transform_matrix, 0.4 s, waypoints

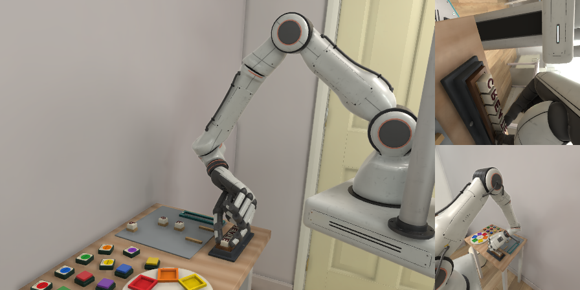R 339 292 846, -28 65 -70, -92 -39 0, 6, tips 21 48 177, 22 86 179, 10 64 89, -14 61 80, -31 59 72. Base. Camera -256 968 1326, 67 -70 -24, -71 -70 6
matrix: 0.271 -0.922 -0.277 0.339 -0.650 -0.388 0.653 0.292 -0.710 0.003 -0.705 0.846; gripper: 0.006; thumb: 0.021 0.048 0.177; index: 0.022 0.086 0.179; middle: 0.010 0.064 0.089; ring: -0.014 0.061 0.080; little: -0.031 0.059 0.072
base: 0.000 0.000 0.000

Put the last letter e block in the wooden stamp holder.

matrix: 0.272 -0.922 -0.276 0.340 -0.650 -0.388 0.653 0.292 -0.709 0.002 -0.705 0.845; gripper: 0.073; thumb: 0.021 -0.002 0.178; index: 0.020 0.139 0.179; middle: 0.009 0.063 0.098; ring: -0.014 0.058 0.087; little: -0.030 0.058 0.077
